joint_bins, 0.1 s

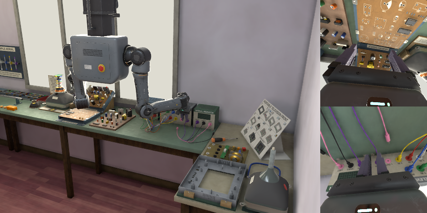R joints -1 -2 39 100 -56 -73 16, 436 -411 97, 39 1 -92, -2 100 0, 21. L joints -5 -10 33 124 53 -100 -87, 337 439 184, 39 -1 -92, 2 100 0, 94. Torso joints 528. Base. Camera -1500 -1006 887, 87 36 -33, 38 -92 0

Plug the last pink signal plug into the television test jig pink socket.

119 127 118 136 136 128 129 56 128 128 128 128 128 128 128 255 128 128 128 128
